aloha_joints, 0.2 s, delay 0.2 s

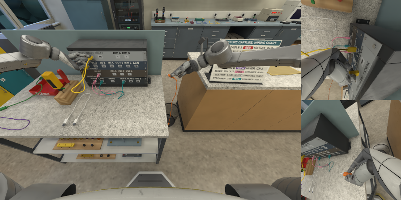R joints 94 72 -107 98 -29 32 -139, 616 -123 1083, -31 85 -43, 81 0 -59, 2, tips 16 35 135, 18 58 135, 7 48 68, -11 47 60. L joints 78 81 -94 72 -21 49 -72, 750 388 1113, 64 -77 -5, 10 1 100, 0, tips 16 -37 134, 18 -58 135, 7 -48 67, -11 -47 60. Torso joints 714. Base. Head 0 48. Camera 131 2 1411, 67 0 -74, 0 -100 0
[1.364, 1.416, -1.643, 1.254, -0.364, 0.856, -1.255, 0.00, 0.016, -0.037, 0.134, 0.018, -0.058, 0.135, 0.007, -0.048, 0.067, -0.011, -0.047, 0.060, 1.634, 1.258, -1.874, 1.707, -0.503, 0.563, -2.431, 0.02, 0.016, 0.035, 0.135, 0.018, 0.058, 0.135, 0.007, 0.048, 0.068, -0.011, 0.047, 0.060, 0.714, 0.000, 0.000, 0.000, 0.001, 0.836]

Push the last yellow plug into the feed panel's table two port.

[1.367, 1.401, -1.646, 1.237, -0.362, 0.858, -1.252, 0.00, 0.019, -0.067, 0.121, 0.024, -0.029, 0.119, 0.007, -0.048, 0.067, -0.011, -0.047, 0.060, 1.632, 1.255, -1.873, 1.702, -0.501, 0.566, -2.434, 0.00, 0.021, 0.051, 0.130, 0.021, 0.042, 0.129, 0.007, 0.048, 0.068, -0.011, 0.047, 0.060, 0.714, 0.000, 0.000, 0.000, 0.001, 0.833]
